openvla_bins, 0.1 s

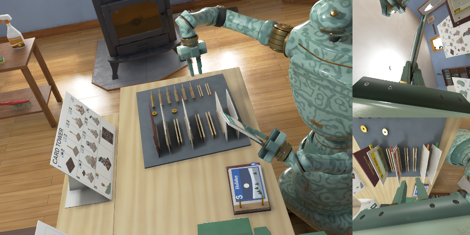R 82 -187 1630, 20 88 43, 93 -30 19, 24. L 248 46 1367, -85 -52 9, -50 85 17, 6. Base. Camera 1257, -16 -72 -67

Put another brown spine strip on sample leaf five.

122 126 149 139 133 131 57 130 135 134 141 136 115 0 128 128 128
